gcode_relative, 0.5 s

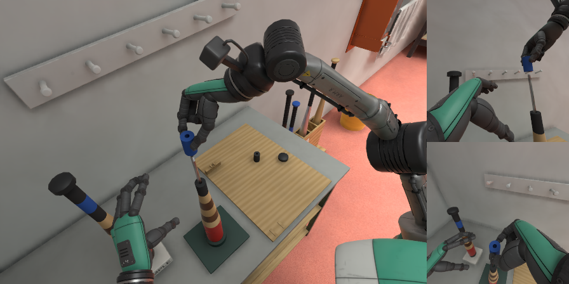R 542 55 528, -1 54 -84, 100 1 -1, 11, tips 16 27 124, 16 61 125, 7 45 63, -10 43 56, -22 41 51. L 541 162 412, 55 -71 -44, -66 -5 -75, 96, tips 15 12 123, 21 -106 124, 4 -106 125, -13 -107 122, -28 -104 102. Base. Camera 265 175 839, 57 -35 -75, -63 -77 -11

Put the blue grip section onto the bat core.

T1 G91 G1 X-1.8 Y1.3 Z-13.3 A0.0 B0.0 C0.0 S0.0
